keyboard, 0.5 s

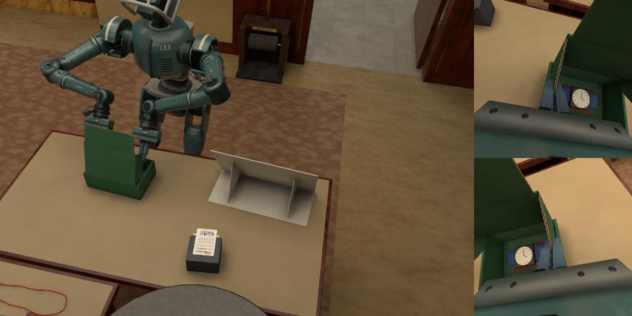R -563 1310 1331, -20 73 -65, -95 1 30, 3. L -355 1311 1266, -19 73 -66, -96 0 27, 3. Base. Camera 1470, 2 72 70, 100 -2 0

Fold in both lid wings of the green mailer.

R> d4 f41 w16 k9 j3 z12 L> d3 f41 w16 k8 j3 x3
